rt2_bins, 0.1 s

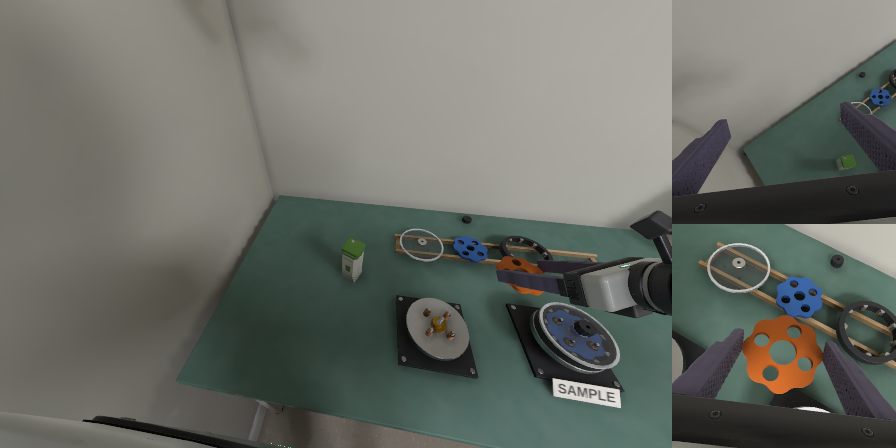R 474 -333 122, 61 25 -75, 39 -92 1, 92. L 586 183 602, 57 -31 -76, -48 -88 0, 128. Base. Camera 151 13 517, 71 11 -70, 16 -99 0

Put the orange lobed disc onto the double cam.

0 120 141 128 129 129 147 91 128 128 128 128 128 128 0 128 128 128
